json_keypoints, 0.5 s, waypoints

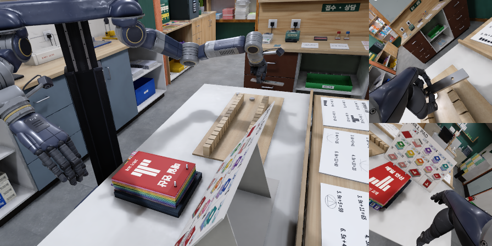R 605 -78 201, 1 0 -100, 73 69 0, 96, tips 15 -12 123, 21 106 124, 4 106 125, -13 107 122, -28 104 102. L 200 759 118, 0 1 -100, 67 -74 -1, 9, tips 17 -30 107, 21 -63 108, 7 -45 63, -10 -42 57, -22 -42 51. Base. Camera 1156 34 562, -83 29 -48, 36 93 -6
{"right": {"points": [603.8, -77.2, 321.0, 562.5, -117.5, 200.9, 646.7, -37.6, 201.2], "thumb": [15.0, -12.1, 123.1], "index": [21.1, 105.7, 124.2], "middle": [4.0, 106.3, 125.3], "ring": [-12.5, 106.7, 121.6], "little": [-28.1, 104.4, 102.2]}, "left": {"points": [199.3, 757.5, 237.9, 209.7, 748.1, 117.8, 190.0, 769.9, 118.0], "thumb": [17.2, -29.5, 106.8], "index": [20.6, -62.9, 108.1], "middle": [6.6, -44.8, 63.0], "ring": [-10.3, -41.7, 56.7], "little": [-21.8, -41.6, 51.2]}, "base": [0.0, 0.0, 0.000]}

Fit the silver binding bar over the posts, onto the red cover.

{"right": {"points": [603.6, -77.5, 321.1, 562.4, -117.7, 200.9, 646.6, -37.8, 201.4], "thumb": [14.9, -12.0, 123.1]}, "left": {"points": [281.9, 669.1, 240.2, 294.5, 661.6, 120.6, 286.3, 679.9, 120.3], "thumb": [19.8, -46.7, 97.7], "index": [21.2, -45.0, 97.3], "middle": [6.6, -44.9, 62.8], "ring": [-10.2, -42.6, 55.8], "little": [-21.5, -41.7, 50.9]}, "base": [-0.1, 0.1, 0.000]}
